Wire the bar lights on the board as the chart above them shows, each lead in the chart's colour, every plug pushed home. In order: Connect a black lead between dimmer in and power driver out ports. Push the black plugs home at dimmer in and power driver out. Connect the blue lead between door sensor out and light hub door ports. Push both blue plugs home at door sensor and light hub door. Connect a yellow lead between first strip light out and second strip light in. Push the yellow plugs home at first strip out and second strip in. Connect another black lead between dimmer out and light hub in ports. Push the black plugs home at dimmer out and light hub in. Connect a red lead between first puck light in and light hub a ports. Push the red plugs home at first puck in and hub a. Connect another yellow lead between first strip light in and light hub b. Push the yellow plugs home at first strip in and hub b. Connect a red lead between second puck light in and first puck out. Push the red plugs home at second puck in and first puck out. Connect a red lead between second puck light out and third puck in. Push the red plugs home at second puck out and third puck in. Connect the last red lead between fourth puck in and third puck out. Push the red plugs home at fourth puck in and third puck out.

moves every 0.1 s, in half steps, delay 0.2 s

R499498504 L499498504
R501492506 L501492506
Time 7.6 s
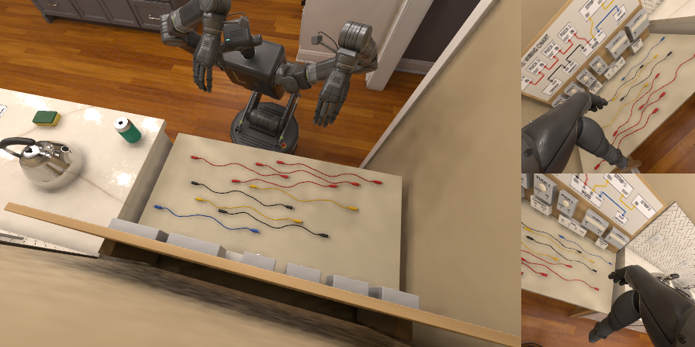C565 R456661420500600500457500409096t515488623i521606624m504606625r487607622l472604602e411657477 L548667388500600500543500591096t515512623i521394624m504394625r487393622l472396602e593674452

R501478508e505482506 L501478508e504482508
R502462511497500500500e506464512 L502460511497500500500e508462513
R503446512e507448518 L502446511e509446517
R500442510e512446517 L501442508e503438515
R499440504e516446515 L500440503e501434516
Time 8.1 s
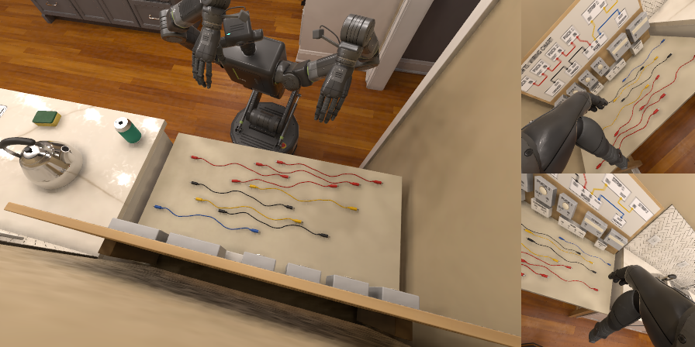C565 R457656421500600499458499409096t515488623i521606624m504606625r487607622l472604602e411653478 L548662390500600499543501590096t515512623i521394624m504394625r487393622l472396602e593670453

R497450500500500500500e512450511 L499448502500500500500e503440512
R498452499e510450513 L497450500e505442514
R497454500e508452513 L497454500e506446512
R499454502e509452512 L499454502e504446511
R499456502e509454512 L499454502e504446511
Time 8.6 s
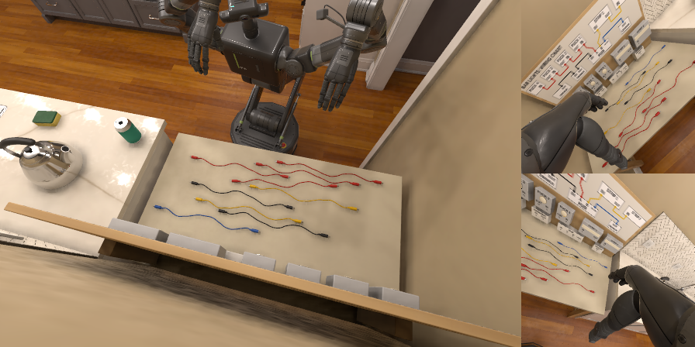C565 R457642421500600499457499410096t515488623i521606624m504606625r487607622l472604602e414640483 L548649390500600499543501590096t515512623i521394624m504394625r487393622l472396602e594654457

R497458500e507454510 L497456500e503448510
R496460499e506456509 L496458499e504450508
R496458499e507456508 L497458498e504450505
R497460498e507458508 L497460498500500500500e504450505
R497470498501500498500e504460505 L497468498e505456504
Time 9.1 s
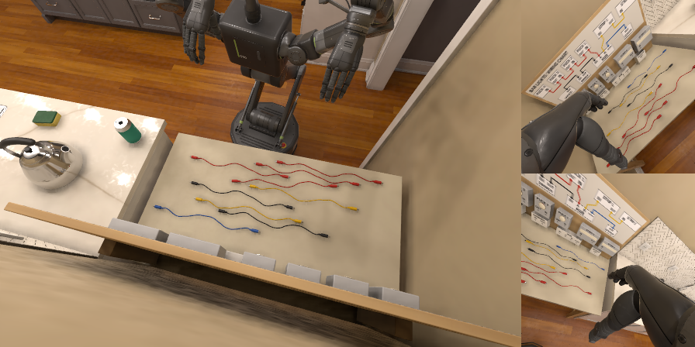C565 R457632421499600499457499410096t515488623i521606624m504606625r487607622l472604602e416628486 L548638390499600499543501590096t515512623i521394624m504394625r487393622l472396602e594640459

R495484496e499474502 L495482496501500498500e504470501
R494496498
L496500499
R497498500
hold
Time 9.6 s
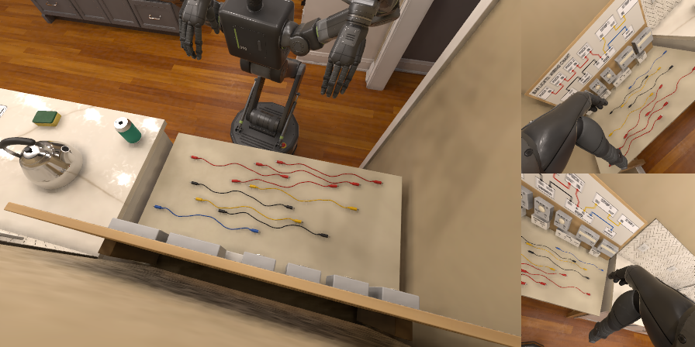C565 R456627420500600500457500410096t515488623i521606624m504606625r487607622l472604602e415621487 L548633388500600500543500590096t515512623i521394624m504394625r487393622l472396602e595631460

hold
hold
Li499500500m500505500r500501500
Li497500500m500529496r500518501l500505503
Li496500500m501553477r501547490l503533506
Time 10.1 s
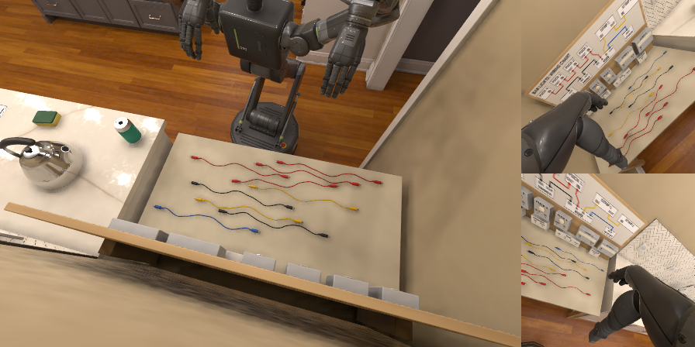C565 R456627420500600500457500410096t515488623i521606624m504606625r487607622l472604602e415621487 L548633388500600500543500590096t515512623i521394624m504394625r487393622l472396602e595631460

Li495500500m502552460r502562461l507560489
Lm502530456r502544450l507557460
Lm501510472r501517458l502529455
Lm500501489l501505473
Lm500501497r501500494l501499492
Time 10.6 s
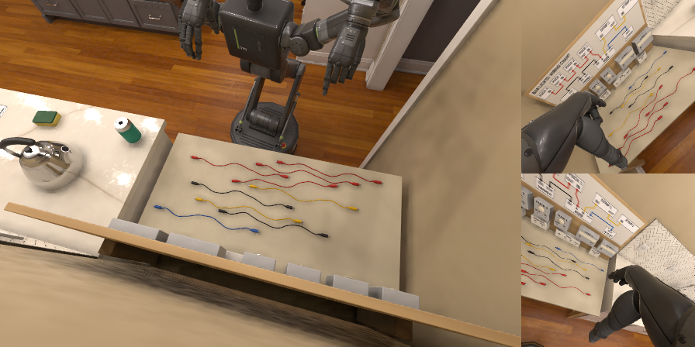C565 R456627420500600500457500410096t515488623i521606624m504606625r487607622l472604602e415621487 L548633388500600500543500590072t515512623i515395624m506455581r489459579l478462579e595631460

Lr501500498l501500498
Ll501500498
Lr500500499
Ri498500500m500487500r500495501 Ll500500498
Ri496500500m500461491r500472499l501485506
Ri495500500m501444468r501440477l505454502
Rm502455454r502442452l507437477 Ll500499499
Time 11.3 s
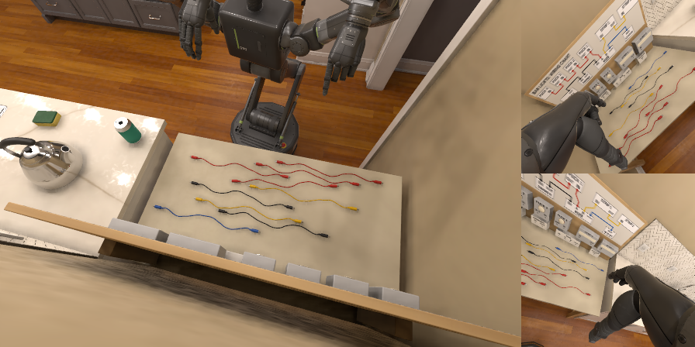C565 R456627420500600500457500410096t515488623i521606624m504603625r487606622l472604602e415621487 L548633388500600500543500590072t515512623i515395624m506456575r490460566l479462562e595631460

Ri498500500m502478461r505468448l506454454
Rr502493469l504483460
Rl501499481
Rm500500498r500500498l500501494
Rr500500498l501500496
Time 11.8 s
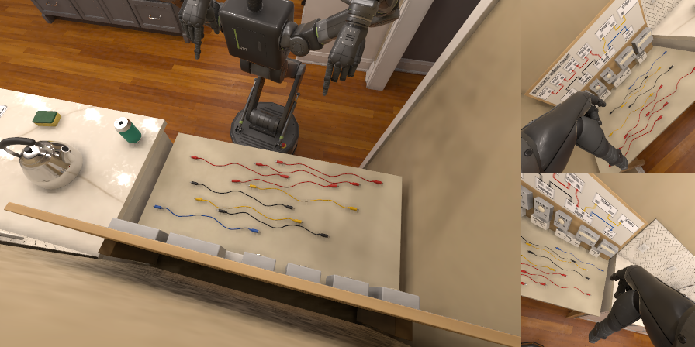C565 R456627420500600500457500410071t515488623i516605624m506544577r490540569l478538567e415621487 L548633388500600500543500590072t515512623i515395624m506456575r490460566l479461560e595631460

hold
L500498503
L506500502500498500500
L516504499500496503500
L526510499500496503500
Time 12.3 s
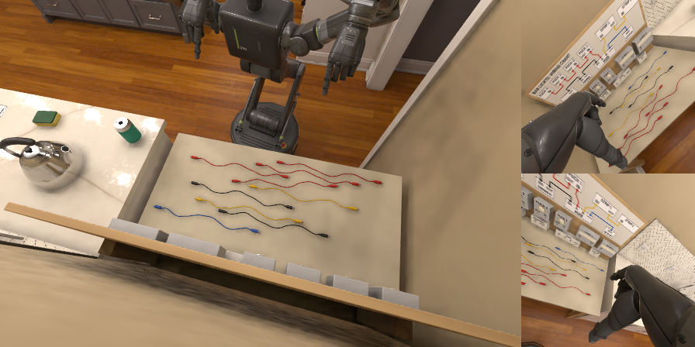C565 R456627420500600500457500410072t515488623i515606624m506544575r490540566l479539560e415621487 L548633388500600500543500590072t515512623i515395624m506456575r490460566l479461560e595631460

L537518498502494504500e521522509
L545524497502492504500e524526511
L551530496504490505500e529532512
L555540497504490505500e533542510
L559550495504490508500e537550508
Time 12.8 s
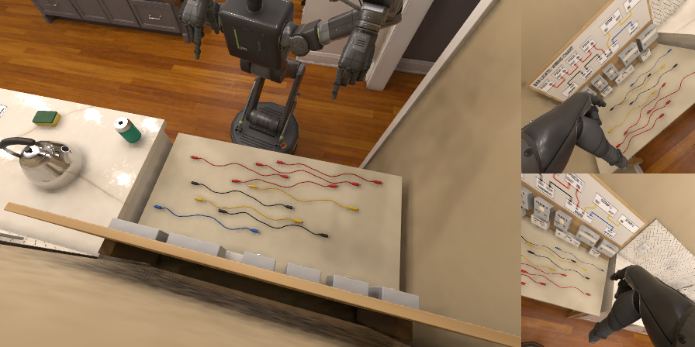C565 R456627420500600500457500410072t515488623i515606624m506544575r490540566l479539560e416621487 L555637388497600501538500592072t515512623i515395624m506456575r490460566l479461560e599636462

L556560492504492508500e536558505
L553570490507492508500e533564500
L544582488510494507500e529570495
L534590485511496508500e526576489
L518594483511498508500e521578483
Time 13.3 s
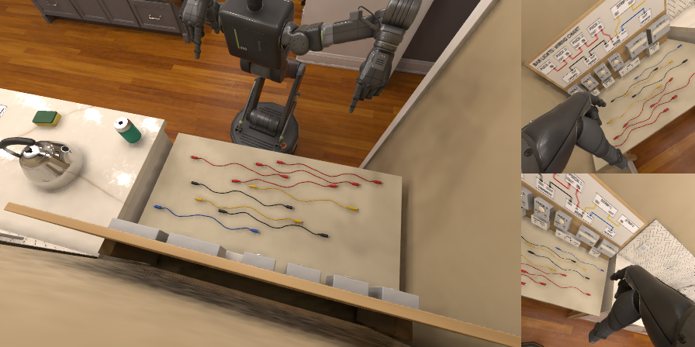C565 R456627420500600500457500410072t515488623i515606624m506544575r490540566l479539560e415621487 L569651386490599504531499595072t515512623i515395624m506456575r490460566l479461560e607649463

L499602482511502508500e514582475
L477604477512506507500e504582465
L455602476512510504500e494580455
L434598475512516501500e483576447
L413586476507520500500e476570439
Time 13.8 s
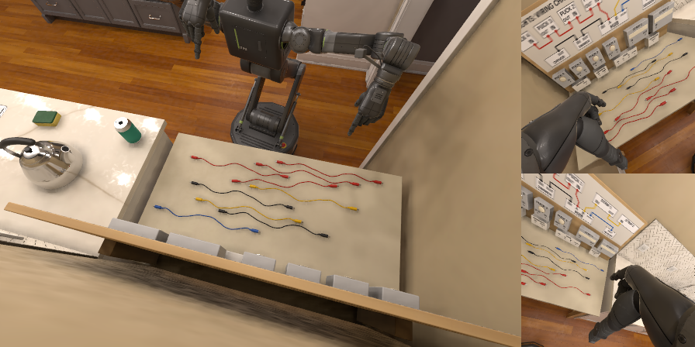C565 R456627420500600500457500410072t515488623i515606624m506544575r490540566l479539560e415621487 L573676381482597514531492595072t515512623i515395624m506456575r490460566l479461560e612669458

L391578478505524496500e462564431
L375562483502526494500e453546426
L360548486498530489500e441528420
L354536494495532484500e435518423
L350522502492532481500e427502421
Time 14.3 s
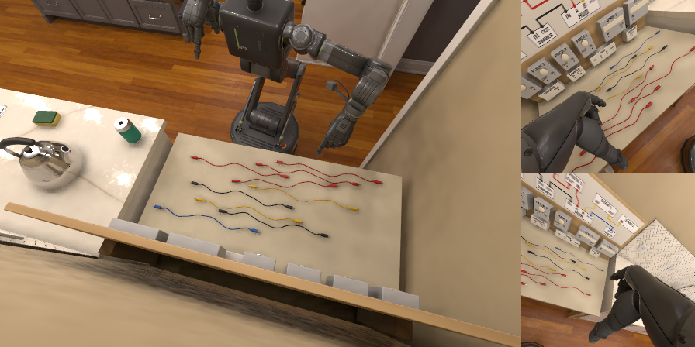C565 R456627420500600500457500410072t515488623i515606624m506544575r490540566l479539560e415621487 L550698376486596524547485587072t515512623i515395624m506456575r490460566l479461560e604685442

L353512511486532479500e423488429
L362504516482528474500e421474435
R501496506500500500500 L374500517481522473500e422460443
R499500504 L391504518480514470500e422454451
L410504512477506470500e426450461
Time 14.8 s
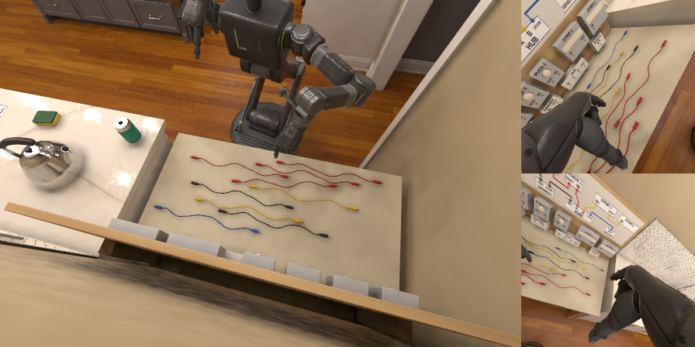C565 R456627420500600500457500410072t515488623i515606624m506544575r490540566l479539560e415621487 L515704375510598516566481573072t515512623i515395624m506456575r490460566l479461560e585685423

L424504510476500469500e426444469
L441502505473496469500e434444478
L454498500472492471500e441442485
L468492496469490474500e446444492
L479488491468488476500e450442497
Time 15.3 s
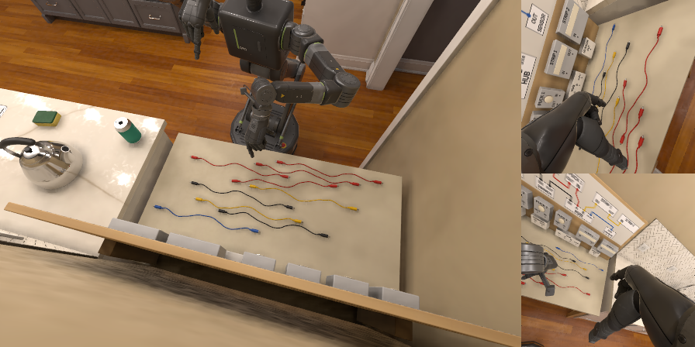C565 R456627420500600500457500410072t515488623i515606624m506544575r490540566l479539560e416621487 L494705377537593497564477573072t515512623i515395624m506456575r490460566l479461560e566672413

L487484490467488477500e453446502
L494480488467488480500e458446506
L497480488468488483500e460454507
L498472486468490486500e468458509
L501476488472492487500e470462510
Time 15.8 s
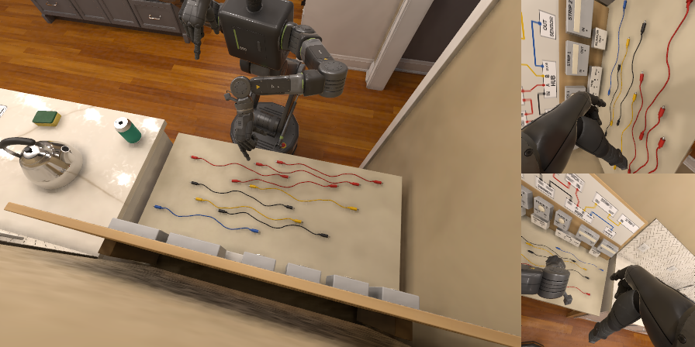C565 R456627420500600500457500410072t515488623i515606624m506544575r490540566l479539560e416621486 L490702373556580478552486584072t515512623i515395624m506456575r490460566l479461560e553658413

L501472488474492488500e474464511
L503476490477494490500e477470510
L503478492480496493500e486476509
L504480495486496495500e487480508
L501486498490498497500e491486506
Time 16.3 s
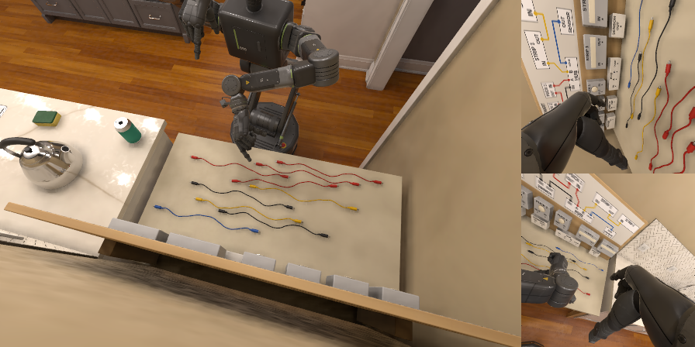C565 R456627420500600500457500410072t515488623i515606624m506544575r490540566l479539560e416621487 L491696369567566465544502590072t515512623i515395624m506456575r490460566l479461560e546648415

L500492500494498498500
hold
hold
hold
hold
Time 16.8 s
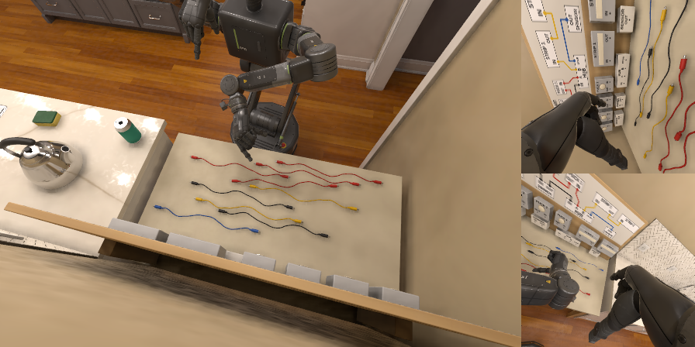C565 R456627420500600500457500410072t515488623i515606624m506544575r490540566l479539560e416621487 L491693368569561462543508590072t515512623i515395624m506456575r490460566l479461560e544645417

hold
L499496504
L498494506
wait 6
R502498501500500497500
R507500500499498494500
R515504497497496490500
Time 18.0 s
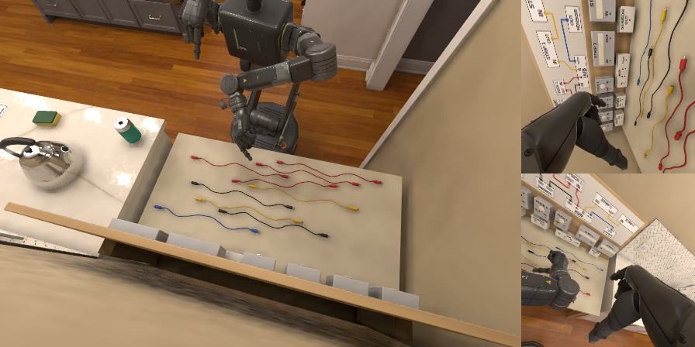C565 R456627420500600500457500410072t515488623i515606624m506544575r490540566l479539560e416621487 L491693368569562462543508590072t515512623i515395624m506456575r490460566l479461560e544645417

R520506493497494485500e493502500
R527508491496494479500e489502502
R534508491496492472500e487504500
R544508491497492468500e487508498
R550506490497492460500e484510495
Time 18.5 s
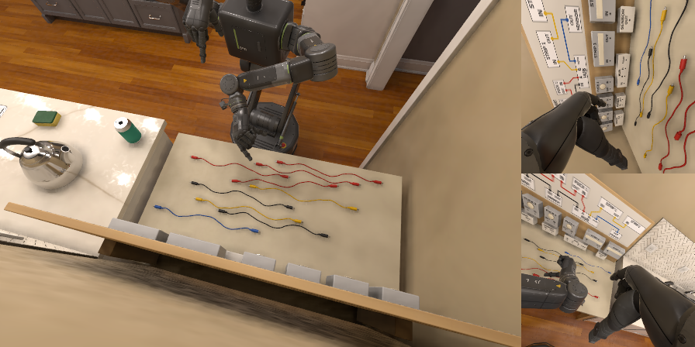C565 R461629418510599498461503408072t515488623i515606624m506544575r490540566l479539560e415621486 L491693368569562462543508590072t515512623i515395624m506456575r490460566l479461560e544645417

R556504492498492456500e481512495
R562500494500492447500e478514496
R567494498502494441500e478514496
R569484502507496435500e475516496
R569474505510498427500e474516495
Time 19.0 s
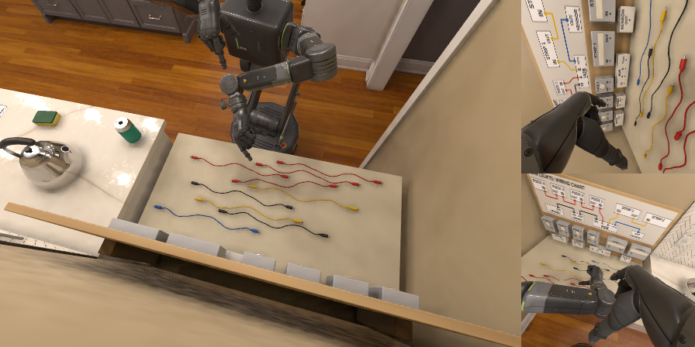C565 R476630415544590499470513405072t515488623i515606624m506544575r490540566l479539560e411624485 L491693368569562462543508590072t515512623i515395624m506456575r490460566l479461560e544645417

R564464506515500424500e472518497
R554454506520502417500e469522494
R542442504527504412500e468524496
R528432499532508409500e468524496
R512424491537512405500e470524497
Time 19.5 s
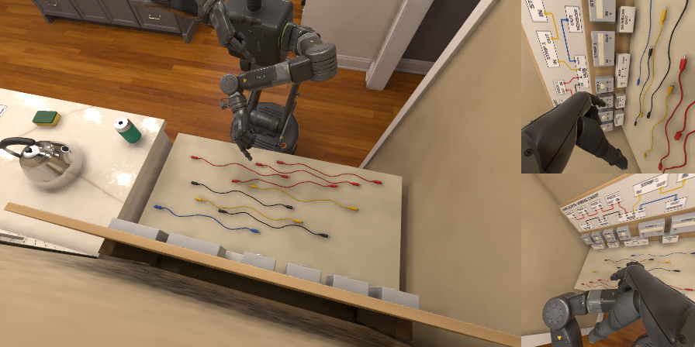C565 R494622415588547507487537408072t515488623i515606624m506544575r490540566l479539560e405628485 L491693368569562462543508590072t515512623i515395624m506456575r490460566l479461560e544645417

R492422481544514403500e468524499
R470428467549516402500e470526497
R449438451555520401500e473522499
R429454438561522400500e474522501
R409474425563526400500
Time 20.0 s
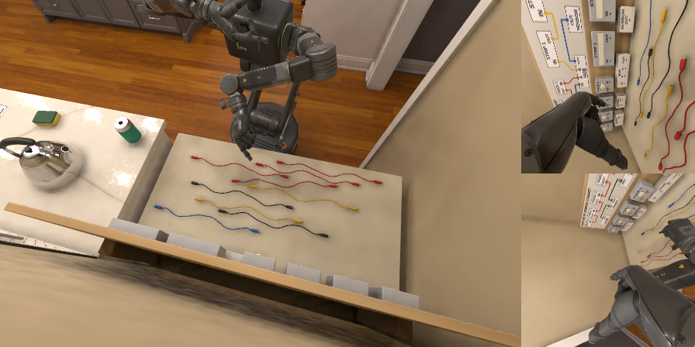C565 R496601411594466498522564426072t515488623i515606624m506544575r490540566l479539560e397633484 L491693368569562462543508590072t515512623i515395624m506456575r490460566l479461560e544645417

R392496418563528400500
R379524415565532401500
R368550419564534403500
R361576425564538403500
R363598436561542406500
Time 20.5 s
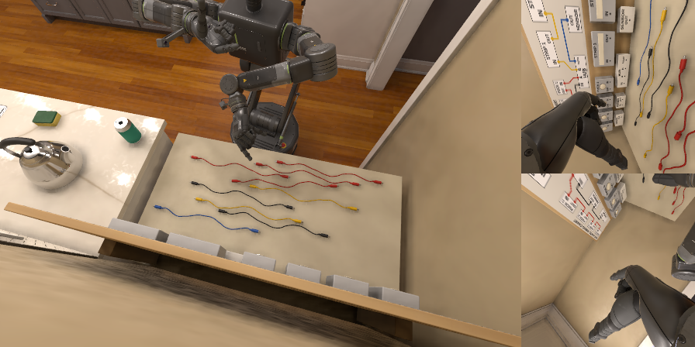C565 R470595389533421448565559452072t515488623i515606624m506544575r490540566l479539560e391638485 L491693368569562462543508590072t515512623i515395624m506456575r490460566l479461560e544645417

R366610451559548406500e495502504
R375612470552552409500e504490505
R383608492544556413500e510480507
R387608510536560417500e509484504
R393604529528564423500e509484504
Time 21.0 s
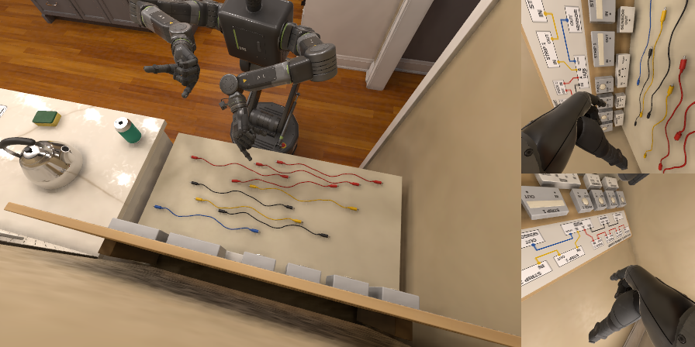C565 R433621373454464419581521445072t515488623i515606624m506544575r490540566l479539560e388640486 L491693368569561462543508590072t515512623i515395624m506456575r490460566l479461560e544645417

R400600542522566431500e509486504
R410590555516568439500e510486503
R422580563510568447500e510486503
R432570569507566455500e510486503
R441558574503564462500e510486503
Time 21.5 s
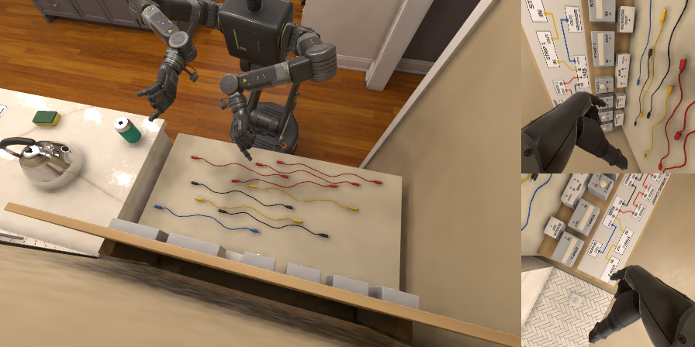C565 R405651381414526455545495411072t515488623i515606624m506544575r490540566l479539560e389637487 L491693368569561462543508590072t515512623i515395624m506456575r490460566l479461560e544645417

R451548574502560471500e510490500
R460538570500556477500e510490500
R467530563501550483500e508494499
R474522558500544487500e508492499
R481516548499538492500e507496498
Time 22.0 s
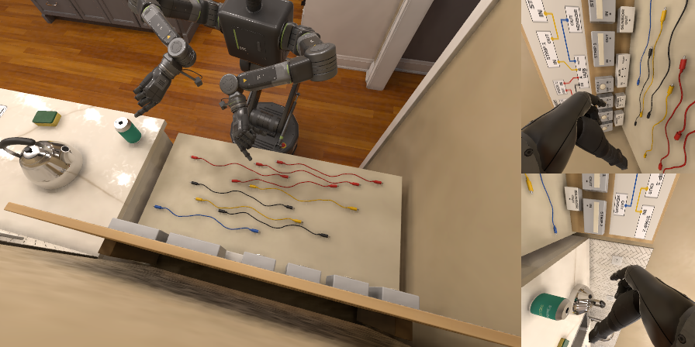C565 R391668400416554503490491401072t515488623i515606624m506544575r490540566l479539560e391634489 L491693368569561462543508590072t515512623i515395624m506456575r490460566l479461560e544645417

R486510542498532493500e507496498
R489508532498524496500e504498498
R493502522500516497500
R496500515
R500500507500504500500
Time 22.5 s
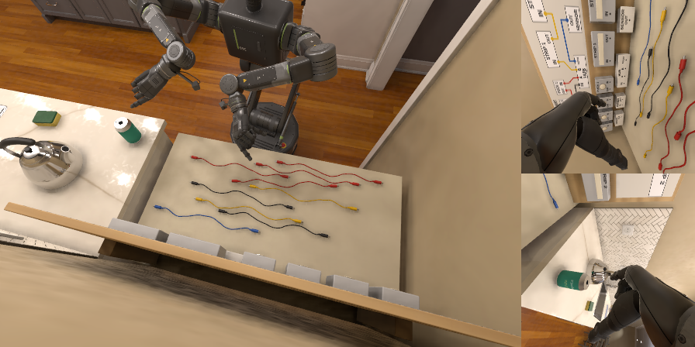C565 R386673413426561527460492409072t515488623i515606624m506544575r490540566l479539560e392633489 L491693368569561462543508590072t515512623i515395624m506456575r490460566l479461560e544645417

hold
R500496500500500500500
hold
R500498503
hold
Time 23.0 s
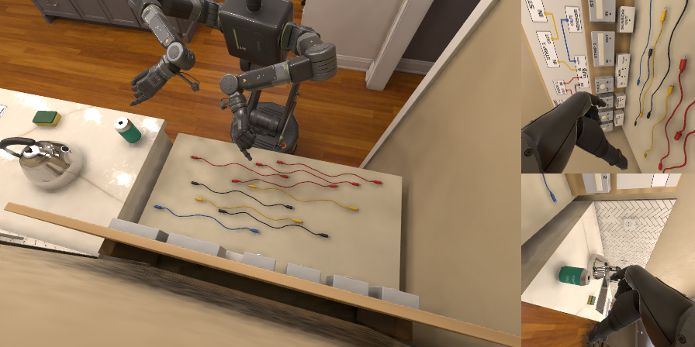C565 R386673414427561531456492411072t515488623i515606624m506544575r490540566l479539560e392633489 L491693368569561462543508590072t515512623i515395624m506456575r490460566l479461560e544645417

B501501500
B505504503
B513511507
B522519512
B530527516
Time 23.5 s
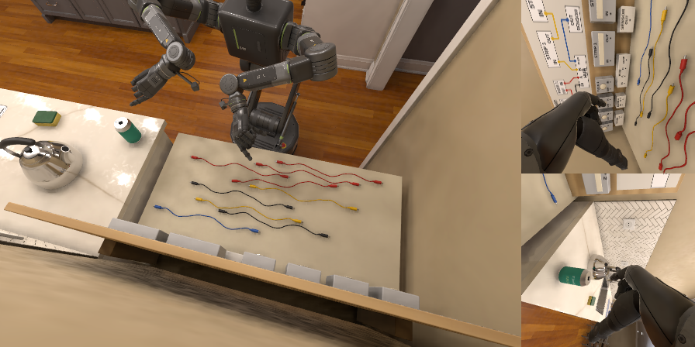C565 R386673414427562530456492410072t515488623i515606624m506544575r490540566l479539560e392633488 L491692368569561462543508590072t515512623i515395624m506456575r490460566l479461560e545645416

B537534520
B543539523
B547542525
B549544526
B549545526
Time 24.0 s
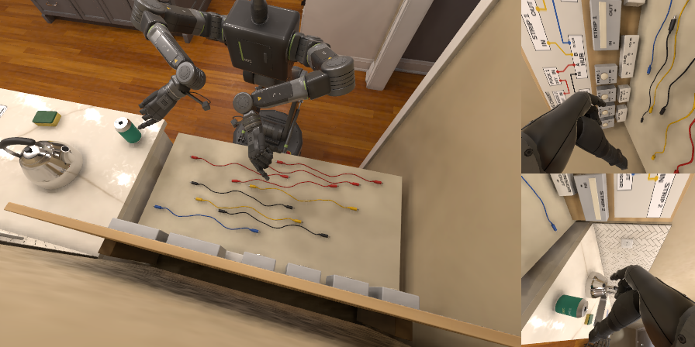C565 R400673385425561526462492408072t515488623i515606624m506544575r490540566l479539560e401633460 L508693346571561466537508593072t515512623i515395624m506456575r490460566l479461560e558645398

B549544526
B547542526
B543539523
R498496506 B538534520
B531528517
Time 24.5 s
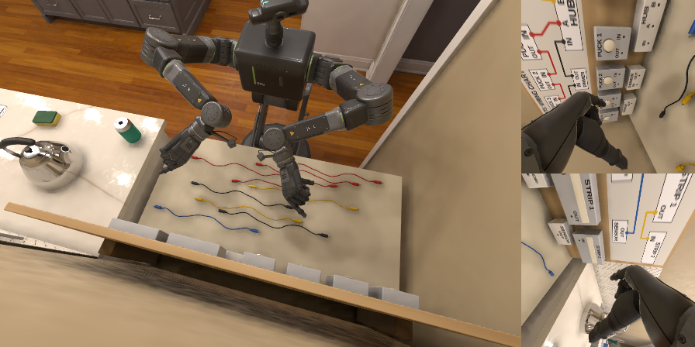C565 R425673344423561518471492405072t515488623i515606624m506544575r490540566l479539560e418633419 L536693315574562474528508596072t515512623i515395624m506456575r490460566l479461560e581645372

B523521513
B515513508
hold
hold
hold
